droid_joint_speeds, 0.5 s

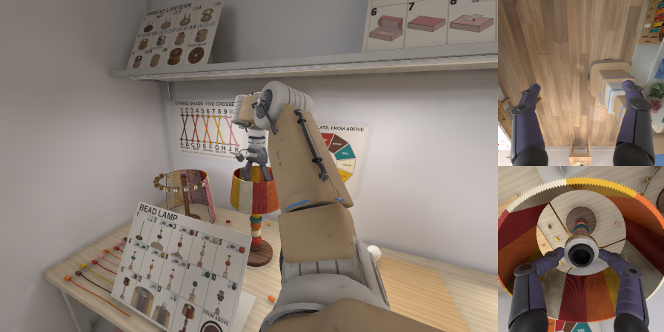R joints -24 138 -30 57 -58 68 105, 263 -693 298, 0 0 -100, 88 -47 0, 49, tips 0 -33 146, 0 33 146. L joints 139 28 -137 75 -83 44 -147, 435 362 296, 0 0 -100, 0 -100 0, 126, tips 0 75 146, 0 -74 147. Torso joints 483. Base. Head -69 19. Camera 56 -88 595, 34 -88 -33, -93 -36 0

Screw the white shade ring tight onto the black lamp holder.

[0.02, 0.01, -0.01, 0.03, 0.03, -0.01, -0.07, 0.53, 0.000, -0.058, 0.014, 0.000, 0.077, 0.023, 0.00, 0.00, 0.00, 0.00, 0.00, 0.00, 0.00, 0.00, 0.000, 0.000, 0.000, 0.000, 0.000, 0.000, 0.000, 0.000, 0.000, 0.000, 0.00, 0.00]
